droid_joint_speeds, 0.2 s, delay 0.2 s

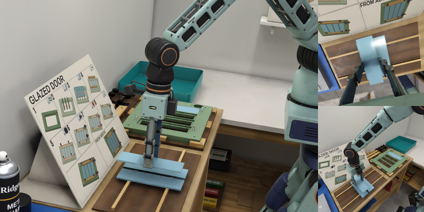R joints -40 42 3 90 -2 48 43, 443 369 922, 1 1 -100, 0 -100 -1, 52. Torso joints 393. Base. Camera 198 1592 1534, 18 -92 -35, -97 -22 9

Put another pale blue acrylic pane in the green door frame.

[0.39, -0.25, -0.01, 0.48, 0.01, -0.23, -0.39, 0.65, 0.000, 0.000, 0.000, 0.00]
